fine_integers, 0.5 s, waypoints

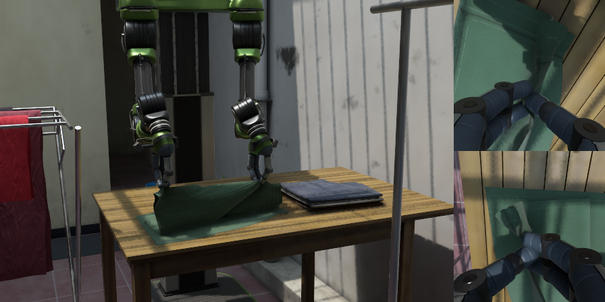R 641 -293 957, 0 0 -100, -99 -14 0, 0, tips 0 0 143, 12 2 146, -12 1 145. L 567 53 915, 0 0 -100, 94 35 0, 0, tips 0 4 146, 12 -6 148, -12 -6 147. Base. Camera 2100 -666 1328, -92 36 -18, 37 93 -1
64054,-29274,95693,-23725,20545,-34,0,0,29,14304,1151,159,14603,-1152,71,14491,56683,5307,91513,17884,25795,60,0,0,424,14585,1151,-575,14751,-1152,-596,14708,0,0,0

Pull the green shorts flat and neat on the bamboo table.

50887,-29509,106813,-24023,20282,-47,0,0,2178,12916,1151,-1860,13392,-1152,-1663,13482,47534,5329,98199,18701,25232,29,0,0,-2407,12760,1152,1760,13488,-1151,1666,13530,19,1,0
